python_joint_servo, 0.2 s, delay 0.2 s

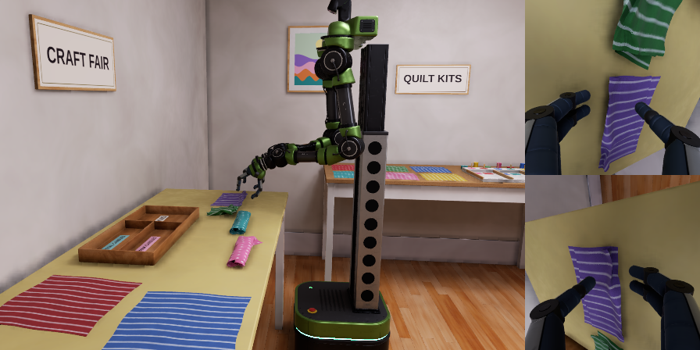R joints -32 -14 100 -55 -37 -117, 486 -67 866, 44 0 -90, -90 1 -44, 47, tips 0 -33 146, 12 31 146, -12 31 146. L joints -19 -18 104 -43 -27 -132, 485 140 866, 44 0 -90, 90 2 44, 62, tips 0 41 146, 12 -39 146, -12 -39 147. Torso joints 728. Base. Camera 250 2167 1326, 8 -98 -18, -100 -8 1
right.servo_j([-0.564, -0.238, 1.740, -0.953, -0.647, -2.040])
right.gripper.move(0.047)
right.move_thumb(0.000, -0.033, 0.146)
right.move_index(0.012, 0.031, 0.146)
right.move_middle(-0.012, 0.031, 0.146)
left.servo_j([-0.331, -0.318, 1.808, -0.748, -0.479, -2.297])
left.gripper.move(0.062)
left.move_thumb(0.000, 0.041, 0.146)
left.move_index(0.012, -0.039, 0.146)
left.move_middle(-0.012, -0.039, 0.147)
torso.move(0.728)
base.move(0.000, 0.000, 0.000)

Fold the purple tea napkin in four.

right.servo_j([-0.568, -0.247, 1.782, -0.922, -0.670, -2.080])
right.move_thumb(0.000, -0.033, 0.145)
right.move_index(0.012, 0.032, 0.146)
right.move_middle(-0.012, 0.031, 0.147)
left.servo_j([-0.333, -0.329, 1.851, -0.710, -0.505, -2.339])
left.move_thumb(0.000, 0.041, 0.145)
left.move_middle(-0.012, -0.039, 0.146)
